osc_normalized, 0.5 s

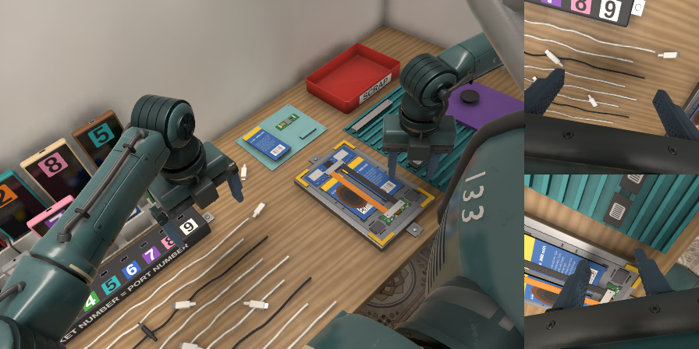R 325 -207 42, 1 0 -100, -78 -63 0, 55. L 459 144 128, 0 0 -100, 0 -100 0, 110. Base. Camera 64 247 655, 57 -32 -76, -63 -76 -16

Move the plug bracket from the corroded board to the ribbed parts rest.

[-0.072, 0.209, 0.004, 0.003, 0.002, 0.567, 0.00, 0.000, 0.000, 0.000, 0.000, 0.000, 0.000, -1.00, 0.000, 0.000, 0.000]
